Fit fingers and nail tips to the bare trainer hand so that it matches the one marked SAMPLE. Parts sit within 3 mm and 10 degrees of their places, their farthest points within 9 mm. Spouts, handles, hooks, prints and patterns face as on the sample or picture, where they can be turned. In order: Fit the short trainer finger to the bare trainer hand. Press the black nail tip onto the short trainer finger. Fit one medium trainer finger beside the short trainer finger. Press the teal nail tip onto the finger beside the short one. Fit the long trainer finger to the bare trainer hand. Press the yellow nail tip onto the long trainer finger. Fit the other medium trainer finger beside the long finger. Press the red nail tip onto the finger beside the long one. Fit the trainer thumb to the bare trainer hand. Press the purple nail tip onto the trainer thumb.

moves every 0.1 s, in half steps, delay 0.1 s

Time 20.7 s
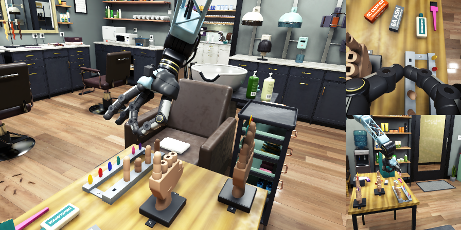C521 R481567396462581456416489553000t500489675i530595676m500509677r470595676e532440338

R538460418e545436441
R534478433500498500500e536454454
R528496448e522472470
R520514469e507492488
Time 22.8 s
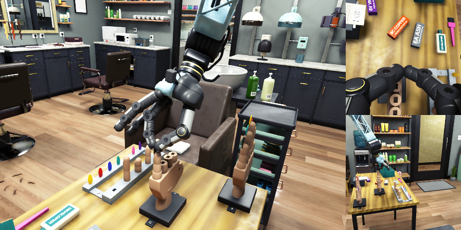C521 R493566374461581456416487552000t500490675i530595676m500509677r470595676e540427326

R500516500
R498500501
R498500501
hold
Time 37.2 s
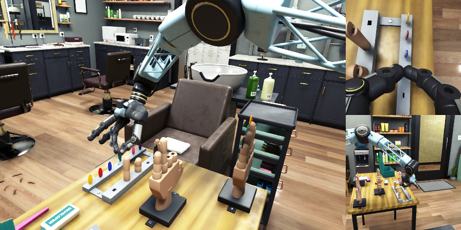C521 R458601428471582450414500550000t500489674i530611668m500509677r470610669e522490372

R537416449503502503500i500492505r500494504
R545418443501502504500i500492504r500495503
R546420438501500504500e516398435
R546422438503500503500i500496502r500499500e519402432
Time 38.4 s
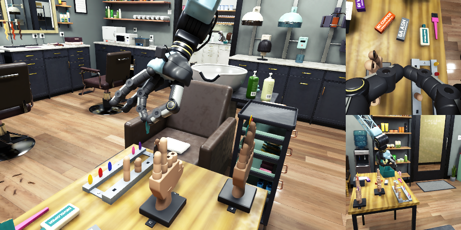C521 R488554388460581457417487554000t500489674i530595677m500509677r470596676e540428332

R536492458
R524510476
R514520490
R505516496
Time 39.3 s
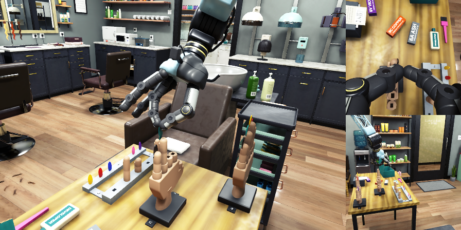C521 R495555380461581457417488554000t500489674i530595677m500509677r470595677e546421327

R505506496
R505508496
R504508499
R502508499
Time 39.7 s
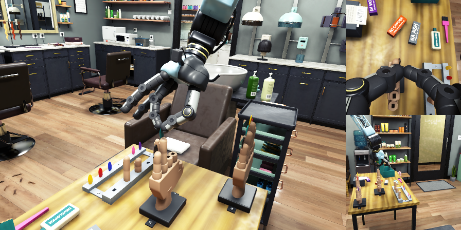C521 R496556380461581457417488554000t500489674i530595677m500509677r470595677e546421327

R502510499
R502512499
R502512499e489510499
R502514499
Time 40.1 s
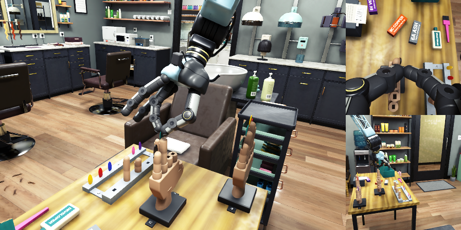C521 R496558380460581457417488554000t500490674i530595677m500509677r470595677e546422328

R501516498
R501516498
R502516499
R500500500500500500500
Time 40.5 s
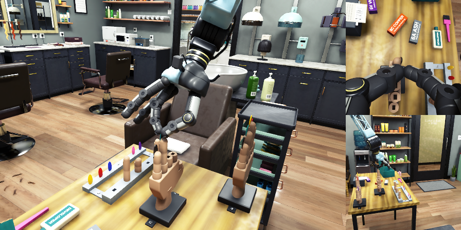C521 R496559380460581457417487554000t500490674i530595677m500509677r470595677e544423328

hold
hold
hold
hold
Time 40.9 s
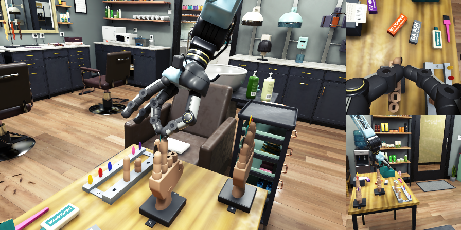C521 R496559380460581457417487554000t500490674i530595677m500509677r470595677e545423328

hold
R500500500t500515493m500476487
Rt500506498m500490496
Rt500499500m500500501
R500496500m500501500
R500482500
R497466503t500499499m500500499
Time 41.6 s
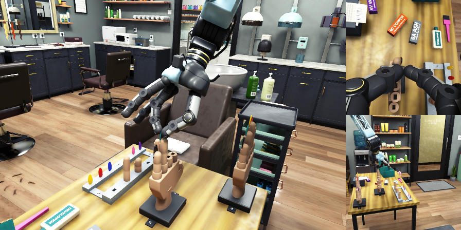C521 R496559380460581457417487554000t500488675i530595677m500511678r470595677e545423328

R482460518499500498500t500498499m500502499
R463470536t500492501i500515492m500507501r500514492e486514508
R446504550497498497500t500488502i500517491m500511501r500517491e457544525
R440538558496498495500t500486502i500517490m500513501r500517490e440568545
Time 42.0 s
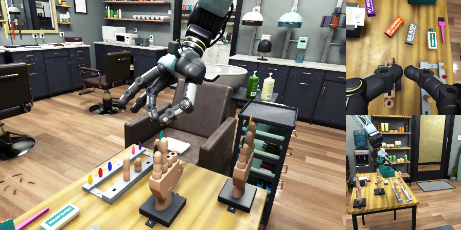C521 R492552383461581457417488554003t500486674i530597675m500513677r470597675e546422328

R440560558496498495500t500489501i500513490m500510500r500516489e437580554
R445568554496498495500i500510492e441584555
R450574548496498495500i500511491m500503500r500510492e447586553
R455582545496498495500e453588552
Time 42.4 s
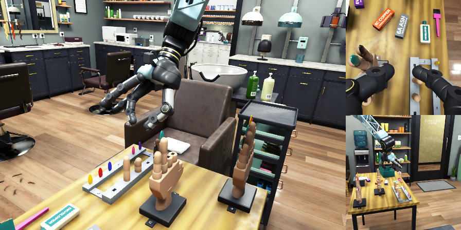C521 R480562395466582454415494552029t500473676i530617663m500525678r470619662e533438338

R460586539496498495500r500504497e459588550
R466588533497498497500e466584546
R474588524499500498500e472576538
R484584515e478566530
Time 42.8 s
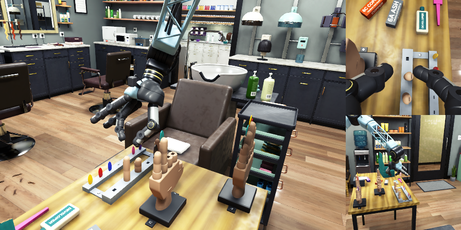C521 R471580404471582450413500550031t500472676i530624658m500526678r470624658e524457349

R492570507500500500500e483552520
R499558502
R501542502
R502530499
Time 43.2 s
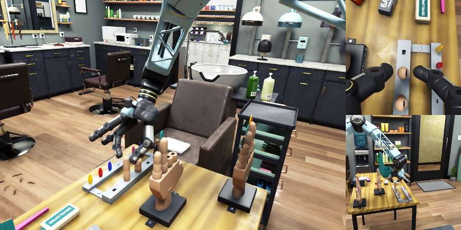C521 R469596406472582450413501549031t500472676i530624657m500526678r470623658e520469354

R500514500
hold
hold
hold
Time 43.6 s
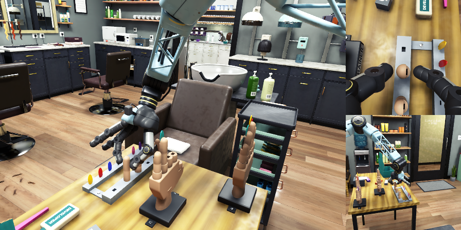C521 R469600406472582450413500550031t500472676i530624657m500526678r470623658e519471355

Rt500504500m500497500
Rt500505500m500496500
Rt500505500m500496500
Rt500505500m500496500
Rt500505500m500496500
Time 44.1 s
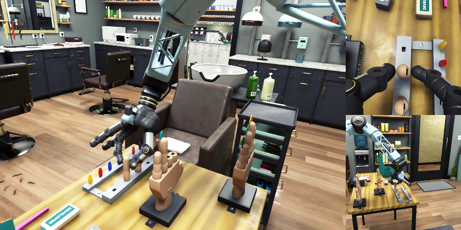C521 R469600406472582450413500550023t500476676i530624657m500522678r470623658e519471355

Rt500505500m500496500
Rt500501500m500496500
Rt500507497i500498502m500489496r500499500
R502500499t500515494i500493505m500477490r500496503
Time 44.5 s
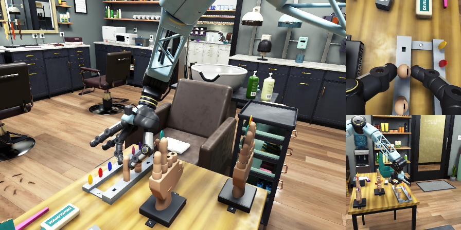C521 R469600406472582450413500550018t500479676i530624657m500520678r470623658e519471355

Rt500522490i500493506m500469484r500493506
R500490500i500492506r500493505
R500476500t500521491i500492506m500469485r500494504
R504456499i500492506r500495504e506472486
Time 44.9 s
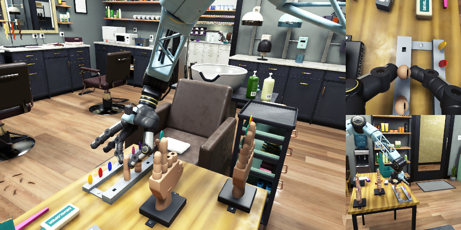C521 R469599406472582450413500550015t500481675i530616664m500518677r470613666e520471355

R507436496i500492505r500492505e511458480
R517422489i500492505r500492505e517442474
R532412480i500492505r500495503e526426467
R546408472i500492505r500496502e532418461
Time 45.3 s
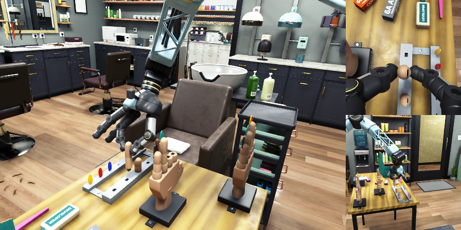C521 R472585404471582450413500550015t500481675i530606671m500518677r470605672e522462351

R554412463e536416458
R561420459i500496502r500496502e539420457
R567426457r500496502e543422456
R568436455e546428459
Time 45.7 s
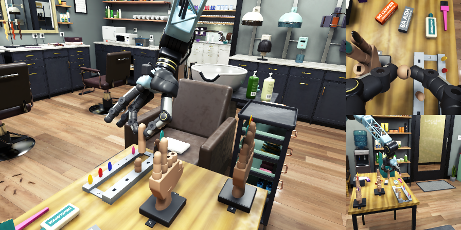C521 R483567396471582451414499550015t500481675i530599675m500518677r470601674e530444342

R568444455i500498501r500497501e545434462
R563460458e538448468
R553482468r500497501e529464477
R535504477e512486490
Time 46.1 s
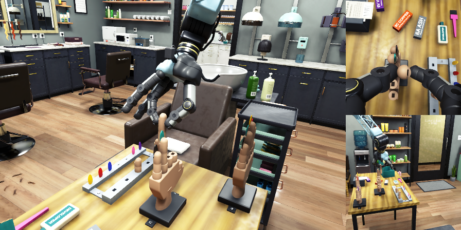C521 R497556387471582451414499550015t500481675i530598675m500518677r470597675e540429333

R516518491
R504520499
hold
hold
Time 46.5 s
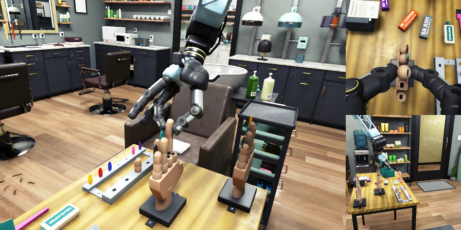C521 R501559385471582450413500550015t500481675i530597676m500518677r470596676e541428333

hold
hold
R500502500
R499506498501496502500
R499508498501496504500
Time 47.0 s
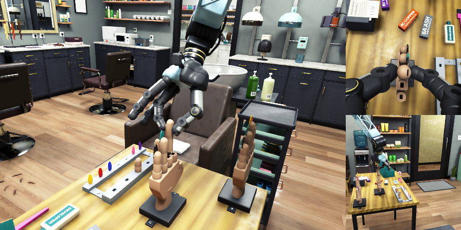C521 R501559385472582450413500550015t500481675i530597676m500518677r470596676e540428333

R499510498
R499510498
R500510500
R500512500
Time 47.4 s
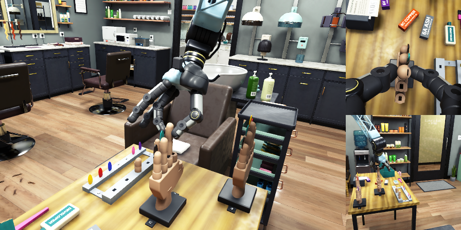C521 R500562385471582450412499548014t500481675i530597676m500518677r470596676e540429334

R500514500
R498516501
R498516501
R499518498
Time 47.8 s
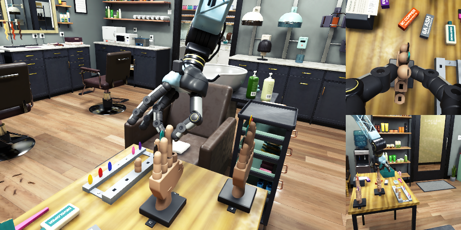C521 R500563385471582450412499548014t500481675i530597676m500519677r470596676e539430334

R501518498
R500520500
R500522500e485514500
R499522498
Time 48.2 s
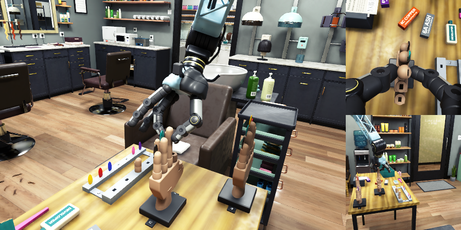C521 R500565385471581450412498548014t500481675i530597676m500518677r470596676e538431335

R498500501
R498500501
hold
hold
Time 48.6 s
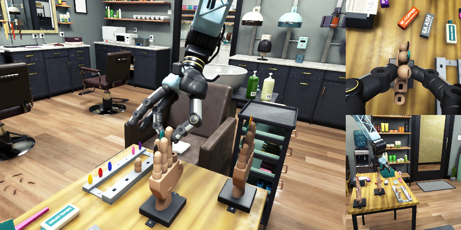C521 R500565385471582450412499548014t500481675i530597676m500518677r470596676e538431335

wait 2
R500502500t500514495m500479492r500499500
R500498500t500503499m500495499r500499500
Rt500499500m500500501r500501500
R499496498m500500499r500501500
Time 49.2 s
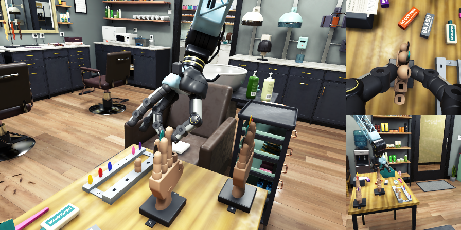C521 R500564385471582450412499548016t500480675i530597676m500519677r470595676e538431334

R502482499t500500499m500500499
R502464499t500500499m500500499
R500452500t500497500m500503500
R500452500t500496500m500503500
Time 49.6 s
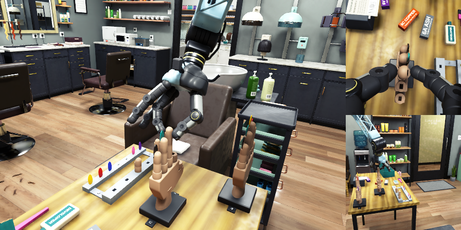C521 R500561384471582450412499548019t500479675i530597676m500521677r470596676e540429333

R500472500t500495500i500510494r500511494
R500490500t500496500i500516490r500517490
Ri500520487m500501501r500520488
Rt500498501i500516489m500501501r500516489
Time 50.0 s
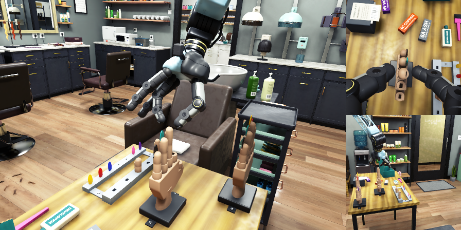C521 R500554384471582450412498548025t500475675i530602673m500523677r470601673e544425332

R498498501t500500501i500513490m500500501r500514489
R487492504t500504501i500508493m500496500
R469486509m500495500
R446500516t500505500m500494500e476526503
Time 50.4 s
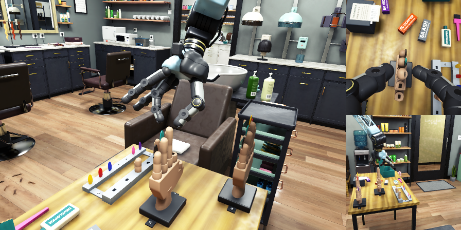C521 R499553385471582450412499548027t500474676i530622659m500524678r470623658e544425332

R427520522t500503499i500501500m500496499r500500501e457546511
R413540524t500509497i500496504m500488496r500495504
R412548526t500501500i500500501m500498500r500499500
R414554526500502500500t500504499i500497502m500494498r500499501
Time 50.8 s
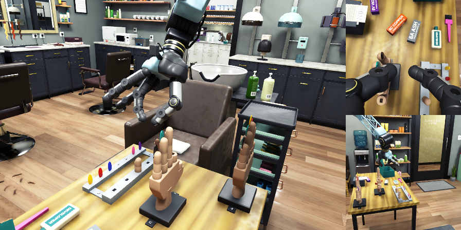C521 R485557389472582450412499548014t500479675i530624657m500516677r470624657e536433335

R414558526t500498501i500502498m500505502r500503497e452574527
R415564523t500499501e453578524
R418566525i500503497r500504496e459578529
R424570525501504502500i500505496e464578532
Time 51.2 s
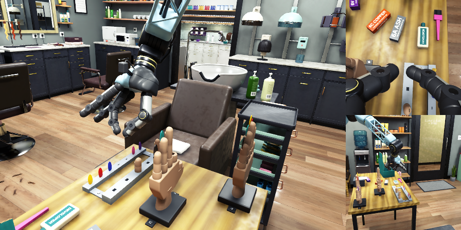C521 R466569394473582449412501548012t500481675i530621661m500516677r470621660e526449341

R426574524e467582531
R429580521e472586531
R437582519e477584534
R448584515501502502500e480582531
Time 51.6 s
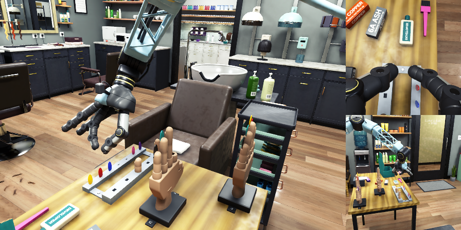C521 R452583399472582450413501549015t500480676i530622659m500518678r470624657e518468348

R460582514e484576524
R477574507
R493562504
R501546502
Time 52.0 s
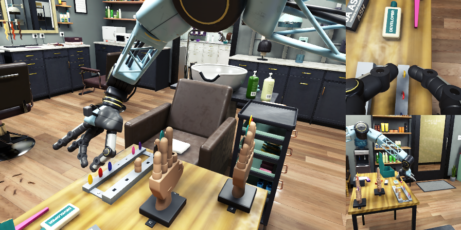C521 R441602402472582449413501549015t500480676i530623658m500518678r470625657e514485354

R501532502
R500518500
R500504500
hold
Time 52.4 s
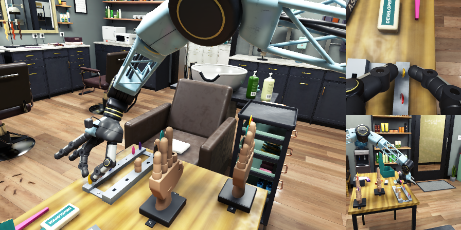C521 R441610402472582450413500550015t500480676i530623658m500518678r470625657e514489356

hold
Rt500502500i500501499m500498500
Rt500505500m500495500
Rt500505500
Rt500505500i500502498m500495500
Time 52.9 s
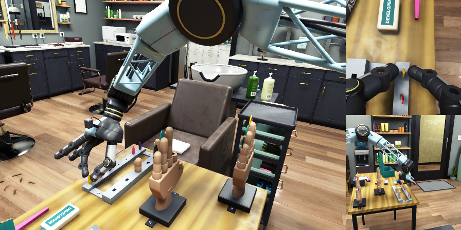C521 R441609402471582450413500550012t500481676i530623659m500516678r470625657e514489356

Rt500505500m500495500
Rt500505500m500495500
R500496500t500505500m500495500
R500484500t500504498m500494497r500499501
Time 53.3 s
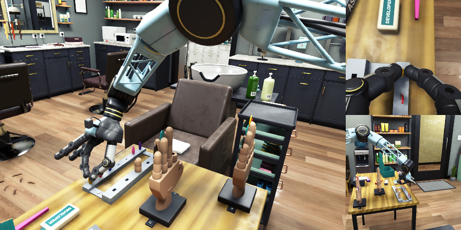C521 R441609402471582450413500550001t500487676i530622659m500511678r470625657e514489356

R504468499t500511494i500499500m500482490r500495505e500480485
R515448495t500518490i500496504m500471483r500493506e505456482
R529434491t500520490i500493506m500469482r500493506e512434478
R545418491501502502500i500493505r500492506e516416470
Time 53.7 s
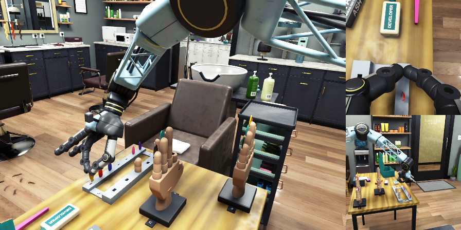C521 R442603401471582450413500550000t500489675i530618663m500509677r470621660e514484353

R558412485503502503500i500493505r500492506
R565412481503500503500i500493505r500492506
R570414481503500503500i500493505r500492505
R572418483501500504500i500494504r500492505e540408465
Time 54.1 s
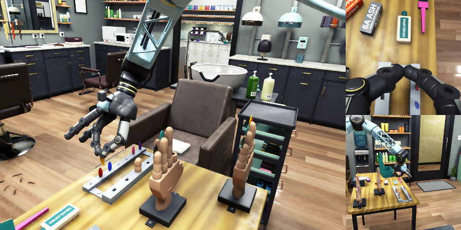C521 R454585398468582452414496551000t500489675i530611668m500509677r470612667e520463346

R573418480501500504500i500498501r500493504e541412463
R575422480503500503500i500501499r500493504e547414463
R578422481503502503500i500499500r500494503e554414465
R579424478501502504500i500497502r500495502e557418468
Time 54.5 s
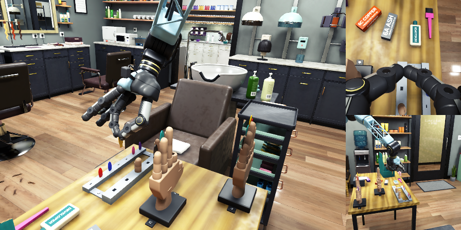C521 R469568394464582455415492552000t500489675i530606671m500509677r470603673e529443339

R579426478501500504500i500495502r500496502e560422470
R579434478502498501500i500496502r500496502e560430472
R575442480e557438475
R567464480i500496502r500497501e545456482
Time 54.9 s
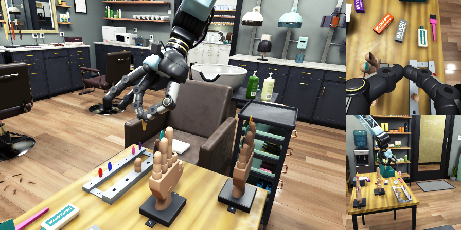C521 R486552390460581457416487553000t500489675i530601673m500509677r470597675e542426332

R553486482e531474491
R532508488e510492499
R515520495i500497501e495504504
R506516498500500500500e493506504
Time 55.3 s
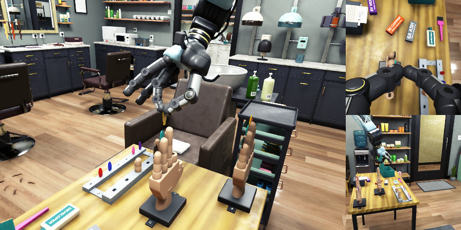C521 R497548386461581457416487553000t500489675i530598675m500509677r470594676e550419329

R502506499
Ri500498501
hold
R500502500
